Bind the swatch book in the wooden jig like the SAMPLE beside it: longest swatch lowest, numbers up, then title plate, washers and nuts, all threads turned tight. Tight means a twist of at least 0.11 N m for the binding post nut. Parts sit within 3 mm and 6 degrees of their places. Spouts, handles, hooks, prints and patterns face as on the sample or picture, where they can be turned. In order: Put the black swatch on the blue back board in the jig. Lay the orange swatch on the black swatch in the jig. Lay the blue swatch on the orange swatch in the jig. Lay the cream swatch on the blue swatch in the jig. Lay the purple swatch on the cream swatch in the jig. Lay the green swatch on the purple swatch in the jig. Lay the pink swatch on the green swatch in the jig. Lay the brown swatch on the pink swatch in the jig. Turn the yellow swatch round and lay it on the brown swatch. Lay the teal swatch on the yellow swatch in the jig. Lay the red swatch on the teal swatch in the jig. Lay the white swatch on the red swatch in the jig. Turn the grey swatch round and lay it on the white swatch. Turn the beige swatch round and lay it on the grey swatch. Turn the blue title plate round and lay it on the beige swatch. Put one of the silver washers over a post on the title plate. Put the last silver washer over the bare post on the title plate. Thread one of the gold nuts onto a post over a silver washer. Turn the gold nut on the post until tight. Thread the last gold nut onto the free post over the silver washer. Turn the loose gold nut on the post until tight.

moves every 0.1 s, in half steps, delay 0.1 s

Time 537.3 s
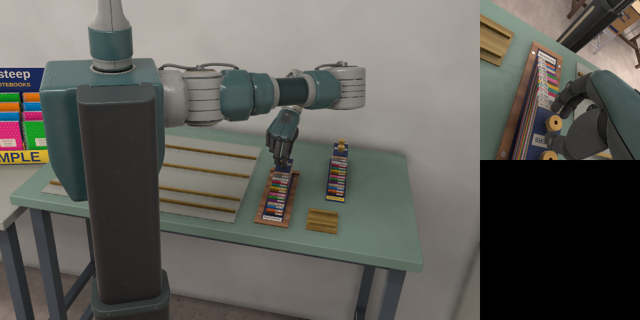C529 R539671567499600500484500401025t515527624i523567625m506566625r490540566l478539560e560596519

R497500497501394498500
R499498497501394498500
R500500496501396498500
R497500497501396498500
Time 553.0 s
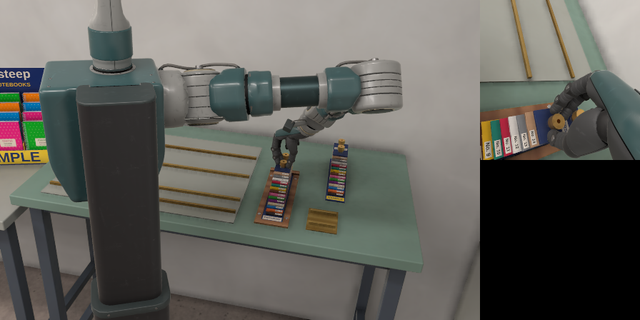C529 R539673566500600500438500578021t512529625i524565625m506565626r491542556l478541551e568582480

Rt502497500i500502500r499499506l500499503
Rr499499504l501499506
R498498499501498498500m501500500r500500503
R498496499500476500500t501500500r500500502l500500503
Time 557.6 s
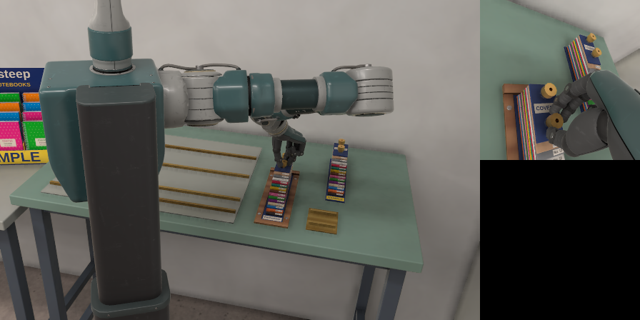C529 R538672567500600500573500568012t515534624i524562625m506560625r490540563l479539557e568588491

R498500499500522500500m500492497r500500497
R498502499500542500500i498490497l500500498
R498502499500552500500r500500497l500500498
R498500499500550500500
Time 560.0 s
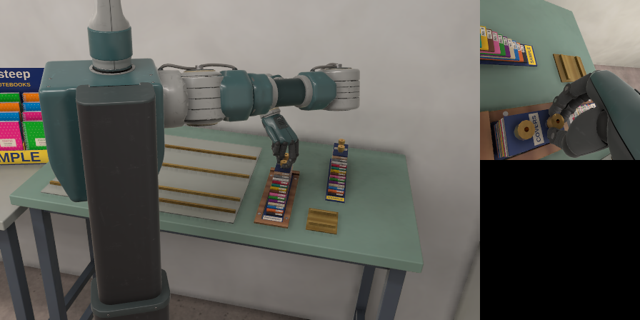C529 R539673567500600499554499416012t514533624i524560625m506560625r490543556l478541551e559598521

R497500497502510501500
hold
hold
R499500497500522500500
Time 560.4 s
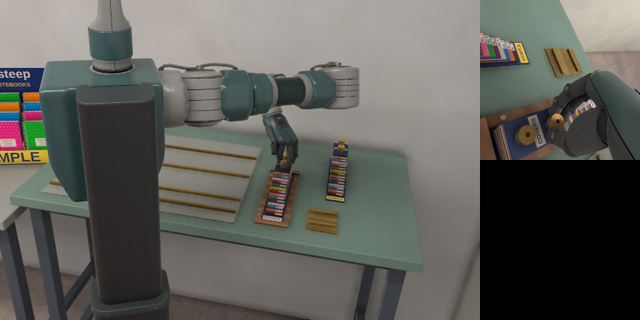C529 R538673567500600500550500414012t514533624i524560625m506560625r490543556l478541551e559597521

R499500497500544500500t508518494i497492497
R499500497500564500500
R501500498500578500500
R501500498500572500500i498488496m500496498
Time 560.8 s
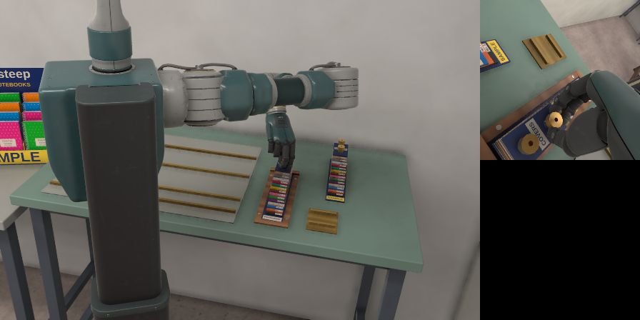C529 R538673567500600500509500400008t514536624i523564625m506555623r490543556l478541551e559598521

R501500498502554501500t508514495m500497499
R502500496502530501500
Rt506511497i498487496
R500502500500502500500t498506498i500496499
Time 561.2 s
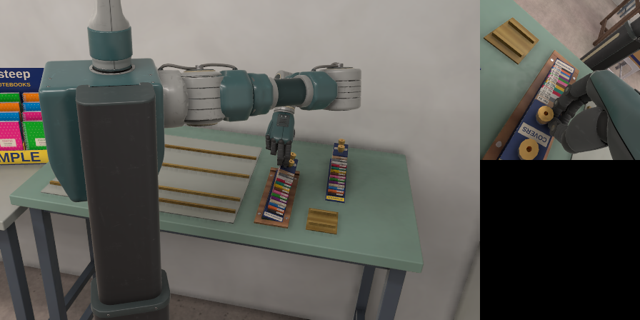C529 R538673567500600500483500401000t520547620i522554623m506552622r490543556l478541551e560598519

Rt497504499i500498500m500499500
hold
hold
R501502498t497490504i501502502m500506503r500497510l501498509
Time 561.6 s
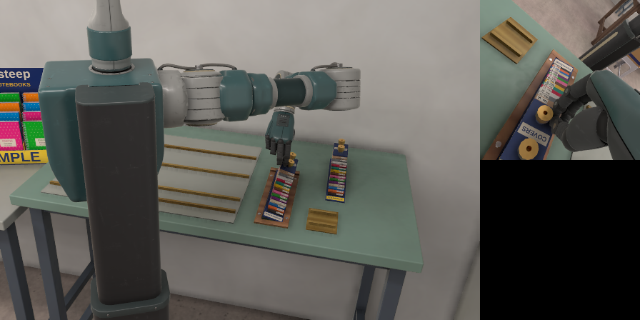C529 R538673567500600499482499402000t517546621i522555623m506551622r490543556l478541551e560598520

R498502499
R496502498t498491503i502503502
R494502499t498491502m501503501
R494502499t498491502m501503501
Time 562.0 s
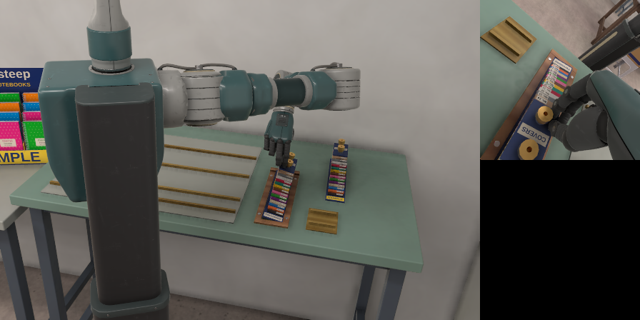C529 R537673567500600499482499402001t516540623i524557626m506556625r490540566l479539560e559598520

Rt498492502
Rm500502501
R499498497500500500500t499494501
Rt499495501
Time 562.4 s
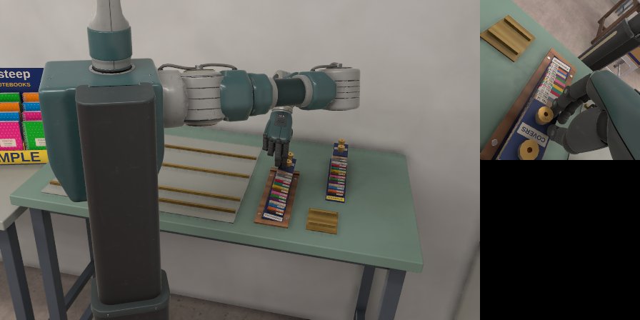C529 R537673567500600499482499402008t515535625i524558626m506558626r490540566l479539560e559598520

Rm500499500
Ri500499500
Rt500499500
Ri500499499
R498500499t500497500i500502499m500503500
R496500498i499503499
R494500499
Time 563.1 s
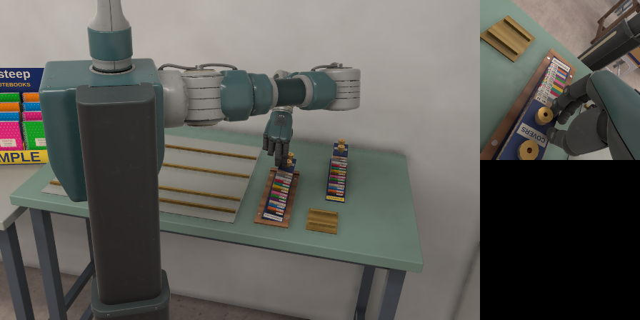C529 R537673567500600499482499402012t514532625i524560625m506559626r490540566l479539560e559598520

R492498499t501500500
R492498499t501502500
R492498499
R492498499t500502499i500499500
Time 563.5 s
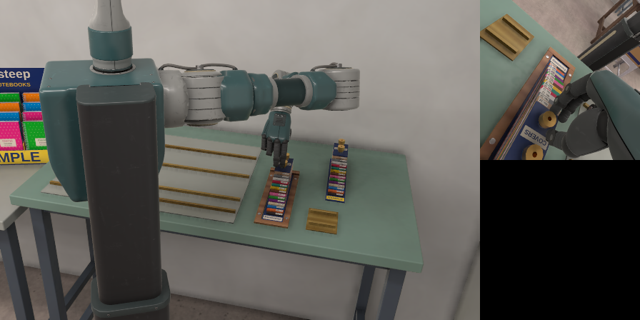C529 R535673568500600499482499402014t515532625i523562625m506560626r490540566l479539560e559598521

R492498499
R492498499
R492498499t500499500m500501500
Rt500493500i500506500m500507499
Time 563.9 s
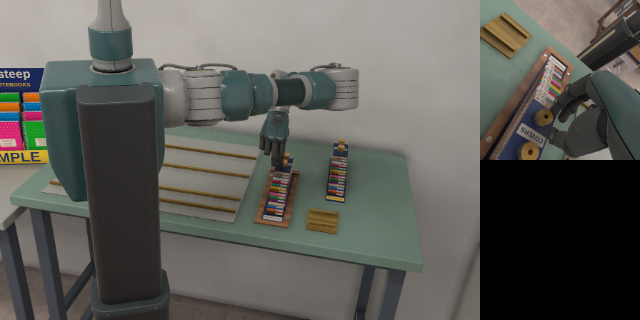C529 R534673568500600499482499402013t515533624i523561625m506560626r490540566l479539560e559598521

Rt500491500i500509500m500509499
Rm500507500
hold
hold
